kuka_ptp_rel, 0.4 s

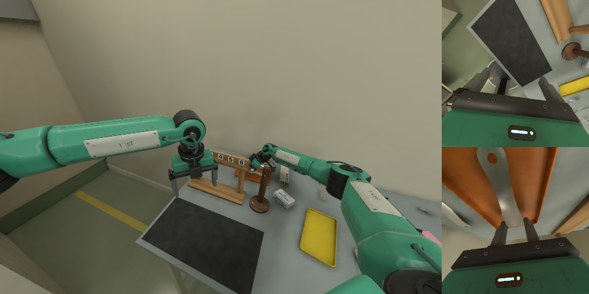R joints 66 47 -79 52 -69 50 -54, 782 -428 37, 41 42 -81, -71 70 0, 37. L joints 103 9 -91 98 -78 89 -92, 495 -76 299, 0 0 -100, 0 -100 0, 110. Torso joints 704. Base. Camera 141 -33 676, 79 -28 -55, -34 -94 0

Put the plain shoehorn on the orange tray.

R: PTP_REL {A1 -1.25, A2 -0.80, A3 0.48, A4 -1.55, A5 0.58, A6 -0.50, A7 -1.64}
R: GRIP(21.8)
